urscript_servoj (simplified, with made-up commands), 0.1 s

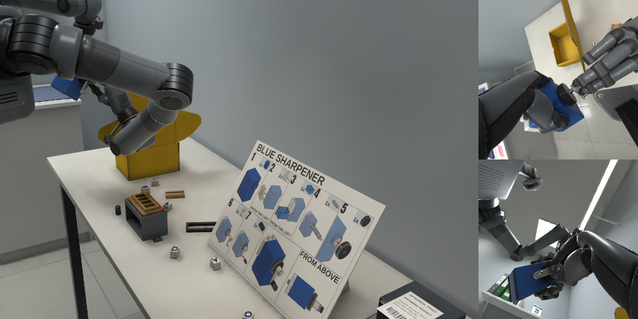R joints 56 51 -101 103 49 89 3, 431 11 350, 7 97 24, -11 -23 97, 7, tips 17 33 123, 24 54 124, 6 59 124, -14 43 56. L joints 92 58 -76 121 101 -96 76, 430 80 354, -62 21 -76, -78 -5 62, 51, tips 17 -15 124, 27 -82 125, 6 -83 125, -16 -83 121. Torso joints 765. Base. Camera -532 -1047 661, 81 46 -37, 50 -86 3
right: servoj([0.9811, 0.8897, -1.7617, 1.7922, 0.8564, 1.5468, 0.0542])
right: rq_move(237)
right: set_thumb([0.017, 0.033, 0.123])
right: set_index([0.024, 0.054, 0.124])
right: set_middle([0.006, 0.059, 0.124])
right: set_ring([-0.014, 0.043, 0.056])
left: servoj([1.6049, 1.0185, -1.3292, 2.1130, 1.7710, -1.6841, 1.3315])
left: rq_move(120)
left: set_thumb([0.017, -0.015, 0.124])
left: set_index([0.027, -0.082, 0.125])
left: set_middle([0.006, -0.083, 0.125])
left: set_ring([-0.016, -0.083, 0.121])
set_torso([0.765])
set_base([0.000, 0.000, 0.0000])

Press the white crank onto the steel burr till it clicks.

right: servoj([0.9822, 0.8811, -1.7576, 1.7908, 0.8597, 1.5381, 0.0515])
right: rq_move(255)
right: set_thumb([0.020, 0.060, 0.112])
right: set_index([0.023, 0.038, 0.117])
right: set_middle([0.006, 0.047, 0.119])
right: set_ring([-0.013, 0.043, 0.056])
left: servoj([1.6067, 1.0181, -1.3279, 2.1128, 1.7722, -1.6860, 1.3323])
left: rq_move(158)
left: set_thumb([0.024, -0.069, 0.100])
left: set_index([0.025, -0.048, 0.116])
left: set_middle([0.005, -0.062, 0.119])
left: set_ring([-0.020, -0.075, 0.120])
set_base([0.000, 0.000, 0.0001])
